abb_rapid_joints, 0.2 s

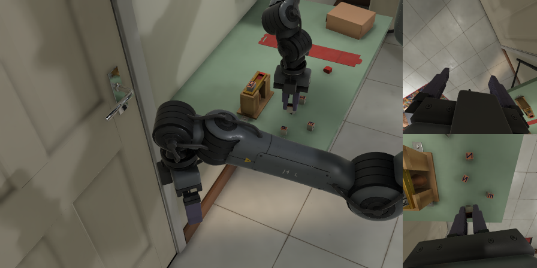R joints 0 81 -50 130 -52 -37 63, 188 -356 896, 0 0 -100, -84 55 0, 17. L joints 37 -15 -25 73 10 -112 20, 564 -14 1054, 0 0 -100, 0 -100 0, 94. Torso joints 557. Base. Camera 616 544 1806, -12 -69 -72, -96 26 -9
T_ROB_R: MoveAbsJ [-0.4,81.5,-50.2,129.5,-51.8,-37.0,63.4], vmax, fine, tool0;
T_ROB_R: g_MoveTo 17.0;
T_ROB_L: MoveAbsJ [36.7,-15.0,-24.8,72.7,9.6,-112.1,19.6], vmax, fine, tool0;
T_ROB_L: g_MoveTo 94.0;
Set_torso [556.8];
Set_base [0.0,0.0,0.0];

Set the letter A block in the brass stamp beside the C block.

T_ROB_R: MoveAbsJ [1.1,90.1,-47.7,131.6,-51.7,-28.6,67.2], vmax, fine, tool0;
T_ROB_R: g_MoveTo 0.0;
Set_base [-0.2,0.0,0.0];
